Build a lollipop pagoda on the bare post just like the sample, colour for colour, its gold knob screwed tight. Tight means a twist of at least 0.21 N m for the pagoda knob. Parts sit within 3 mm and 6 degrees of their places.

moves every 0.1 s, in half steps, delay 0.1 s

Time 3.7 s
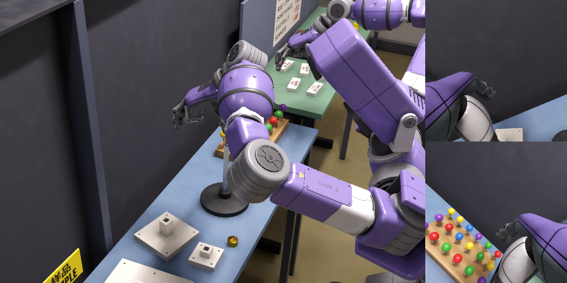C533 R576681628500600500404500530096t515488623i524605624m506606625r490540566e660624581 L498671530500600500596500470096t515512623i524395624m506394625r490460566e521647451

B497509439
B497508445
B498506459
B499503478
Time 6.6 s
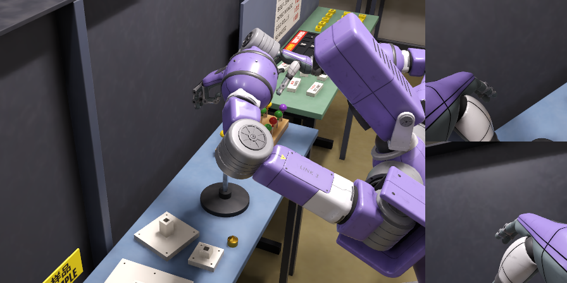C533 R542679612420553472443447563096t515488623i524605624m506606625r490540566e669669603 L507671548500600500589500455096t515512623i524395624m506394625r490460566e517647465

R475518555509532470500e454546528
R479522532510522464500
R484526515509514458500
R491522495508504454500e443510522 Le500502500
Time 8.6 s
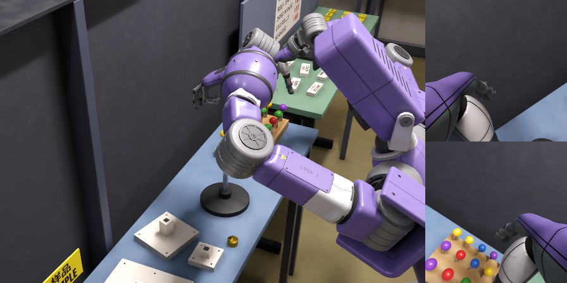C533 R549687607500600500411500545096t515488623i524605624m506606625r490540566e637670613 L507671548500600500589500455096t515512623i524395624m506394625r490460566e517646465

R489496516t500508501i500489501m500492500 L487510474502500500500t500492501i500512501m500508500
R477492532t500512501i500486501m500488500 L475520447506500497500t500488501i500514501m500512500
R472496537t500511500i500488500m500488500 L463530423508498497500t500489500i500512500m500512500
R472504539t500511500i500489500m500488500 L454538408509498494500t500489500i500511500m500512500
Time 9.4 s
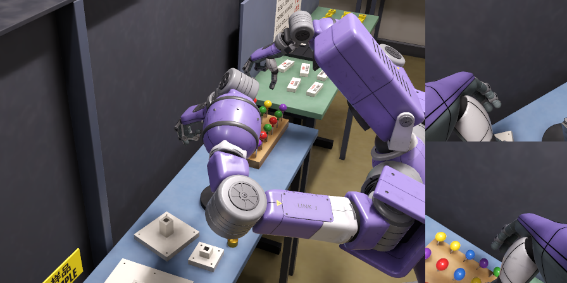C533 R540690619500600500411500545049t515514624i524577626m506580625r490540566e631671613 L493684519505599512590501456049t515486624i524423626m506420625r490460566e513661431

Rt500509500i500494500m500488500 L452532399515498491500t500497500i500502500m500504500e530546389
R500500500t500508500i500496500m501495500 L453528401515498493500t500501500i500501500m500501500e539538398
Rt500503500m501496500 L453526401515498493500t500492499i499504499m500505499r500500499
Rt500499500m500499500 L450526399515498493500t500499500i500501500m500501500r499500500
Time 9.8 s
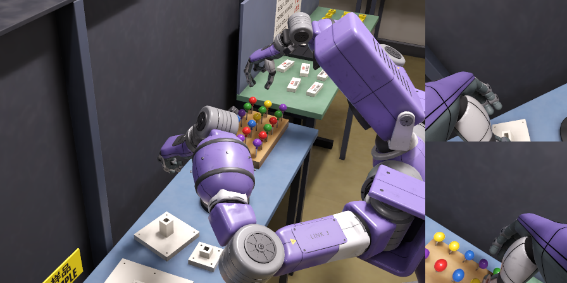C533 R540691619500600500411500545031t515524624i524569626m507570625r490540566e632671613 L484690498510597523591501458043t515483624i524425625m506424625r490460566e520670409

Rt500505499i500496499m500495499r500500499 L450526399515498493500t500495500i500503500m500503500
Rt500502500i500499500m500499500r500500499 L450528399513498494500t500502500i500498500m500499500
Rt500505499i500497499m500498499 L451532401513496494500t500501500
Rt500499500i500502500m500502500r500500501 L451536403515496493500i500498500
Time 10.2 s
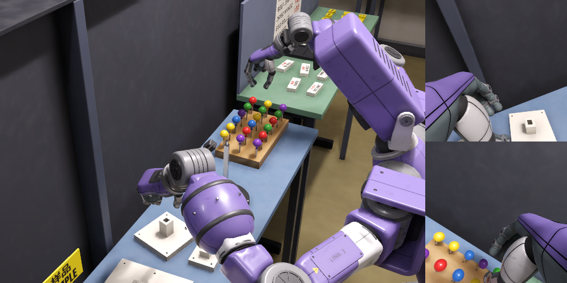C533 R540690619500600500411500545026t515526624i524567625m506567625r490540565e632671613 L474695478514593533591501459040t515481624i523425625m506425625r489460566e531675395

Rr500500501 L453544403513498494500
L455550404513498494500r501500500
L459560416511498494500
L463572425511498494500
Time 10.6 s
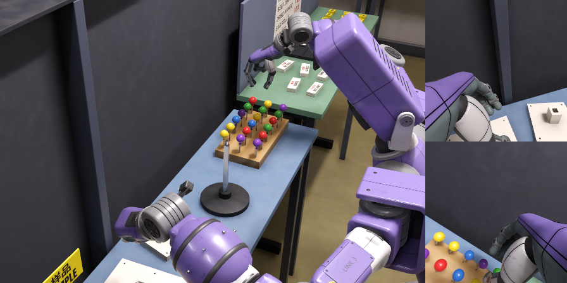C533 R540690619500600500411500545028t515525624i524568625m506568625r490540566e632671613 L464705459518589542592500461041t515481624i524425625m506425625r490460566e539678388

L475578447508498497500
L485570470506498497500
L494542489
hold
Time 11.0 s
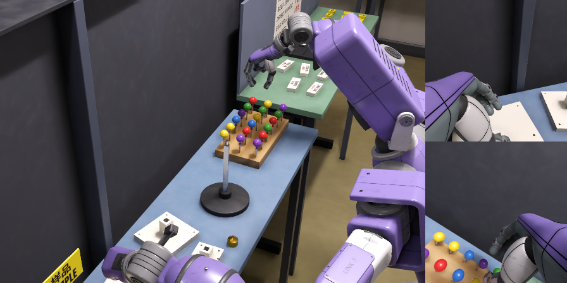C533 R540690619500600500411500545028t515525624i524568625m506568625r490540566e632671613 L461719452520587546592500461042t515481624i524425625m506425625r490460566e540680387

hold
hold
hold
L500524500
L500548502t500494500i500503500m500502500
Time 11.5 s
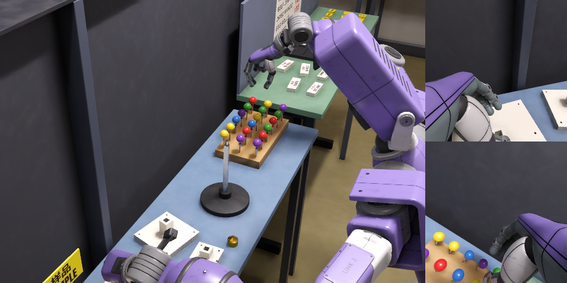C533 R540690619500600500411500545028t515525624i524568625m506568625r490540566e632671613 L461719452519587546592500461042t515481624i524425625m506425625r490460566e540680387

L500554502t500498500i500502500m500501500
L500544500t500493499i500503499m500503499
L500532500t501482496i499509498m500509498r500500497
L500520500t500498500i500501500m501500500r499500500
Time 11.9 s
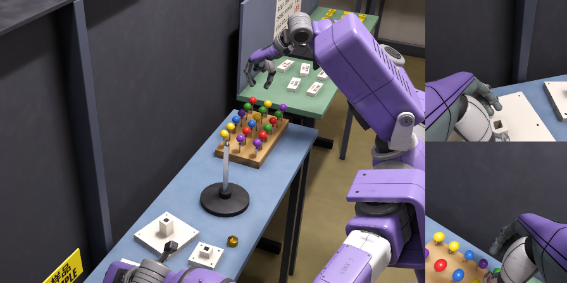C533 R540690619500600500411500545028t515525624i524568625m506568625r490540566e632671613 L461729452520587546592500461033t515476624i524428625m506427624r490460566e540681387

L500512500t501492499i500504500m500503500r500500499
L500506500t499510502i501497501m500497502r500500502
Lt499508501
Lt499505501m500501501
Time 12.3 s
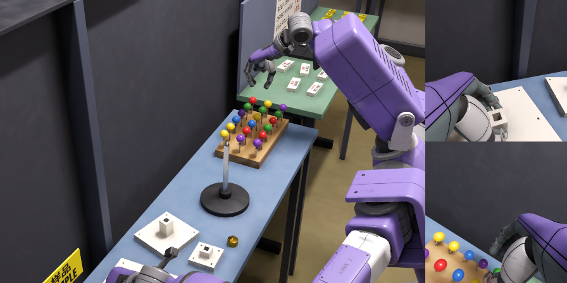C533 R540690619500600500411500545028t515525624i524568625m506568625r490540566e632671613 L461732452520587546592500461028t515473624i524430625m506429625r490460565e540682387

Lm500505500
Lt500499500m500506500
Lm500506500
Lt501488497i499505499m500505497r500500499
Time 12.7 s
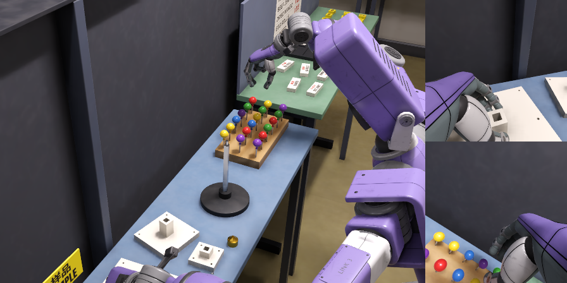C533 R540690619500600500411500545028t515525624i524568625m506568625r490540566e632671613 L461731452519587546592500461031t515476624i524428625m506432626r490460566e540682387

Lt502476493i498512497m500510495r500500497
Lt503468488i498516496m499513493
Lm499515494r500500497
L500496500t503472489i499513496m499516493r500500497
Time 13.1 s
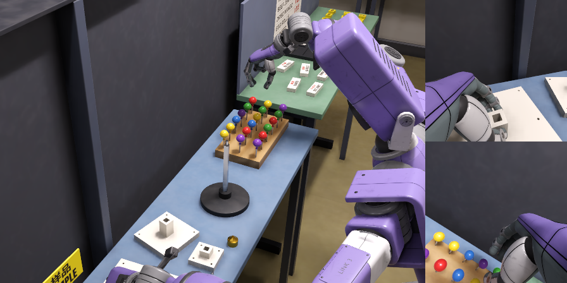C533 R540690619500600500411500545028t515525624i524568625m506568625r490540566e632671613 L461732452520587546592500461020t515469623i523434624m506434624r490460563e540682387

L500488500r500500497
L500474500r500500497
L500452502r500500497
L505432507
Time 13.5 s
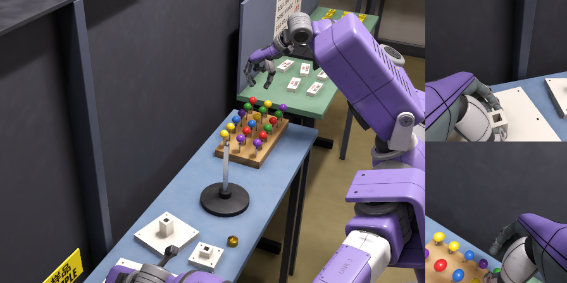C533 R540690619500600500411500545028t515525624i524568625m506568625r490540566e632671613 L461728452519587546592500461020t515469623i523434624m505434624r490460560e540681387

L514416520r500499498
L520404535500498500500
L531402553
Re500500498 L538412567502498500500r500499499e491484506
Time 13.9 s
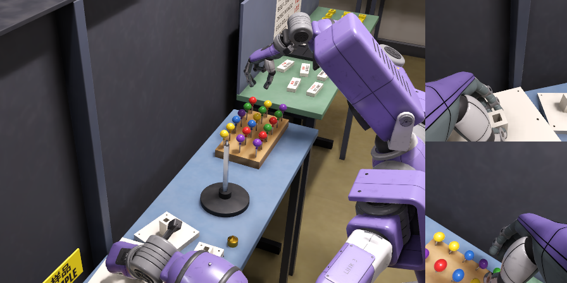C533 R540690619500600500411500545028t515525624i524568625m506568625r490540566e632671613 L464711457519587546593500462020t515470623i523434624m505434624r490459557e540679387

L544422578502498500500
L547430583500498500500
L551438587500498500500r499499499
L554442590
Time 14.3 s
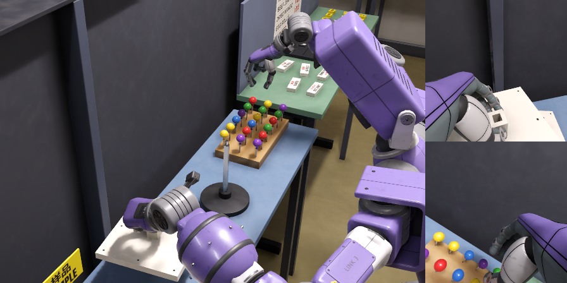C533 R540690619500600500411500545028t515525624i524568625m506568625r490540566e632671613 L473695474518587546593500464020t515470623i523434624m505434624r490458557e536676390

L557448594502498500500
L555452596500496500500
L555454598
L555458596500498500500
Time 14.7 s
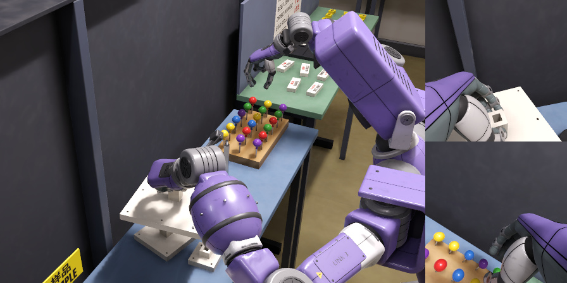C533 R540690619500600500411500545028t515525624i524568625m506568625r490540566e632671613 L485685493517587547594500466020t515470623i523434624m505435624r489457556e526675401

L557460594502498500500
L557460594502498500500
Re500502500 L558460600500498500500e468434576
L555464598500498500500e475426581
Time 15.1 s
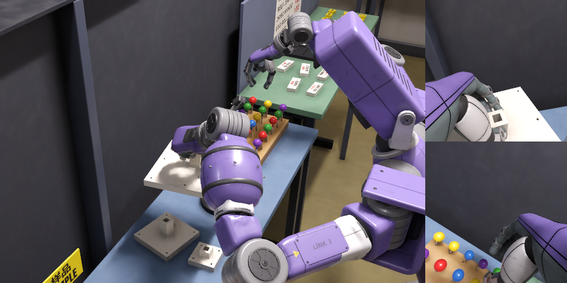C533 R540690619500600500411500545028t515525624i524568625m506568625r490540566e632671613 L496677513516586548595500467020t515470623i523434624m505435624r489457556e516668416

L557468596500496500500e477444589
L557480596e478464595
L549494585e486470586
L540508568
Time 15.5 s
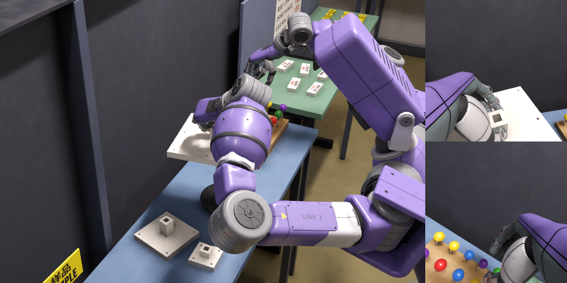C533 R540690619500600500411500545028t515525624i524568625m506568625r490540566e631671613 L508672533516587547595500469020t515470623i523434624m505435624r489457556e512658435

L528522544502498500500
L514528522
L505520507
L500508502
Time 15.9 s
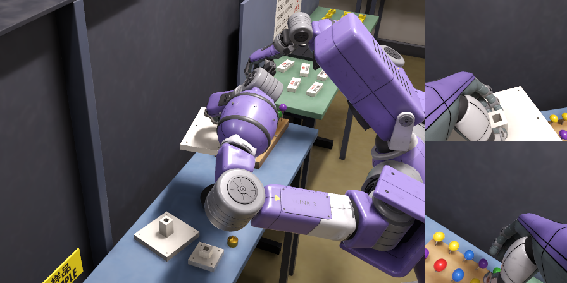C533 R540690619500600500411500545028t515525624i524568625m506568625r490540566e631671613 L513677542515586548595500470020t515470623i523434624m505435624r489457556e511659441

hold
Li498513496m500515494
hold
L500500498498502500500
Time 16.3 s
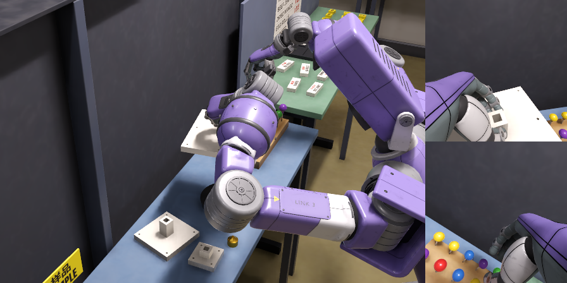C533 R540690619500600500411500545028t515525624i524568625m506568625r490540566e631671613 L513677542515586548595500470020t515470623i523434624m506435624r489457556e511660441

L500504498498504498500
L500510500
L500514500
L502514500
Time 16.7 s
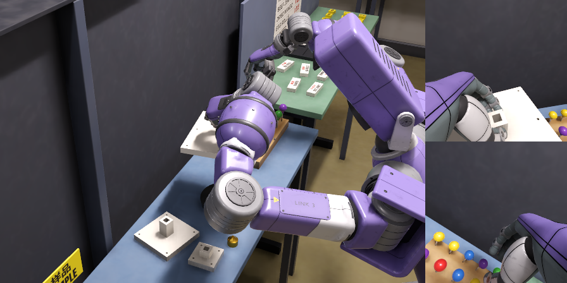C533 R540690619500600500411500545028t515525624i524568625m506568625r490540566e631671613 L513679542517587547595499468020t515470623i523434624m506435625r489457556e511661441

L500512498
hold
hold
L502498500
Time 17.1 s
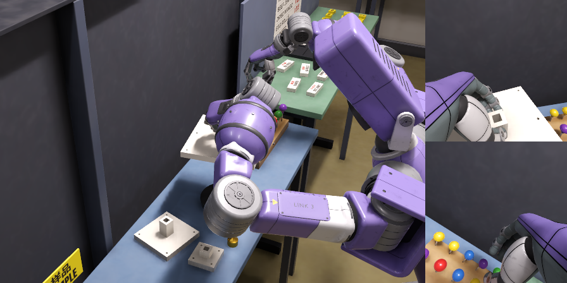C533 R540690619500600500411500545028t515525624i524568625m506568625r490540566e631671613 L513681541517587547595499468020t515470623i523434624m506435625r489457556e511662440

hold
hold
L502500502
L502502502500500502500
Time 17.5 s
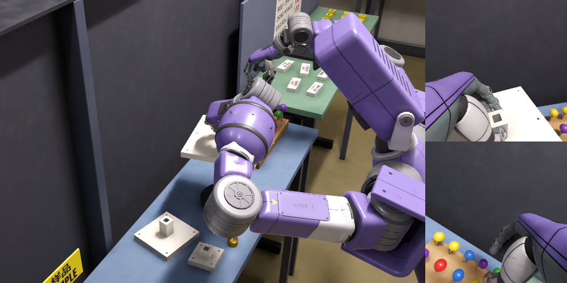C533 R540690619500600500411500545028t515525624i524568625m506568625r490540566e631671613 L513681542517587547595499468020t515470623i523434624m506435625r489457556e511662440

L502506502
L500508500
L500510500
L500506498
